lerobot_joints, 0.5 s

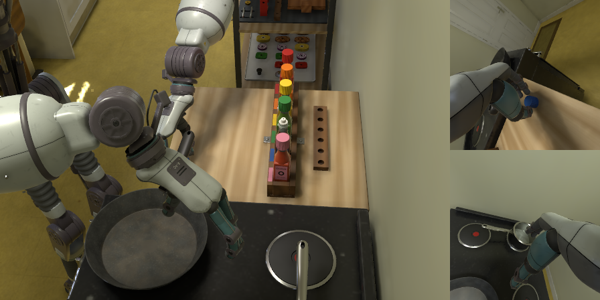R joints 100 49 -84 94 -116 71 -132, 805 -245 324, 0 0 -100, 100 0 0, 119, tips 21 -14 152, 30 130 154, 6 130 155. L joints 89 56 -110 127 57 -30 -18, 484 76 46, 35 -3 -93, 7 100 0, 33, tips 21 -31 153, 34 -83 155, 9 -85 155. Torso joints 555. Base. Camera 1191 -673 1084, -42 56 -71, 83 55 -5
{"right_j1.pos": 100.4, "right_j2.pos": 49.3, "right_j3.pos": -83.6, "right_j4.pos": 94.4, "right_j5.pos": -116.1, "right_j6.pos": 70.8, "right_j7.pos": -131.8, "right_grip.pos": 100, "right_thumb_x.pos": 21.3, "right_thumb_y.pos": -13.6, "right_thumb_z.pos": 151.9, "right_index_x.pos": 30.0, "right_index_y.pos": 129.6, "right_index_z.pos": 153.6, "right_middle_x.pos": 5.7, "right_middle_y.pos": 130.3, "right_middle_z.pos": 154.5, "left_j1.pos": 88.7, "left_j2.pos": 56.0, "left_j3.pos": -110.1, "left_j4.pos": 126.9, "left_j5.pos": 56.6, "left_j6.pos": -29.8, "left_j7.pos": -18.5, "left_grip.pos": 27, "left_thumb_x.pos": 21.5, "left_thumb_y.pos": -31.0, "left_thumb_z.pos": 153.4, "left_index_x.pos": 34.0, "left_index_y.pos": -82.6, "left_index_z.pos": 155.2, "left_middle_x.pos": 8.7, "left_middle_y.pos": -85.4, "left_middle_z.pos": 154.8, "t1.pos": 555.3, "forward.pos": 0.0, "left.pos": 0.0, "turn_left.pos": 0.0}

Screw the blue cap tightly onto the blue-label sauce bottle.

{"right_j1.pos": 100.4, "right_j2.pos": 49.3, "right_j3.pos": -83.6, "right_j4.pos": 94.4, "right_j5.pos": -116.1, "right_j6.pos": 70.8, "right_j7.pos": -131.8, "right_grip.pos": 100, "right_thumb_x.pos": 21.2, "right_thumb_y.pos": -13.5, "right_thumb_z.pos": 151.9, "right_index_x.pos": 30.0, "right_index_y.pos": 129.5, "right_index_z.pos": 153.6, "right_middle_x.pos": 5.7, "right_middle_y.pos": 130.2, "right_middle_z.pos": 154.5, "left_j1.pos": 86.7, "left_j2.pos": 55.5, "left_j3.pos": -110.1, "left_j4.pos": 125.6, "left_j5.pos": 54.6, "left_j6.pos": -28.8, "left_j7.pos": -18.3, "left_grip.pos": 8, "left_thumb_x.pos": 21.4, "left_thumb_y.pos": -39.5, "left_thumb_z.pos": 151.7, "left_index_x.pos": 33.2, "left_index_y.pos": -73.5, "left_index_z.pos": 153.4, "left_middle_x.pos": 8.7, "left_middle_y.pos": -77.7, "left_middle_z.pos": 153.3, "t1.pos": 555.4, "forward.pos": 0.1, "left.pos": 0.0, "turn_left.pos": 0.0}
